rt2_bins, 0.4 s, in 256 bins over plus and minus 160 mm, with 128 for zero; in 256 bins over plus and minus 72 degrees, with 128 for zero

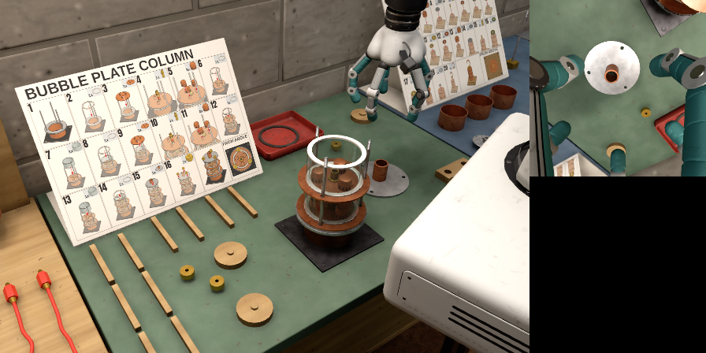R 417 -286 203, 0 1 -100, 96 -29 0, 106, tips 0 -61 147, 57 -19 147, 36 49 147, -35 49 147, -58 -19 147. Base. Camera 38 544 679, 51 -62 -60, -77 -64 0

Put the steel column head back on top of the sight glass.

0 129 112 63 128 128 128 84 128 128 128 128 128 128 128 128 128 128 128 128 128 128 128 128 128 128
